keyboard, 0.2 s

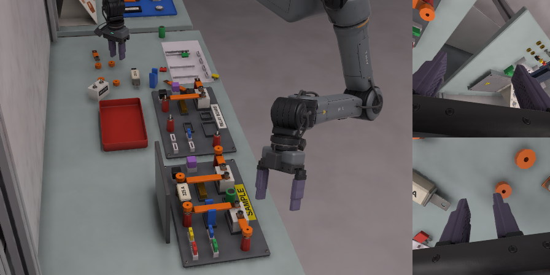R -314 1031 1847, 0 100 0, -87 0 49, 34. L 209 861 872, -7 86 -51, 67 -34 -66, 94. Base. Camera 1098, 3 61 79, 100 -5 0

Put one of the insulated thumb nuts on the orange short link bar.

R> a25 f13 w16 e3
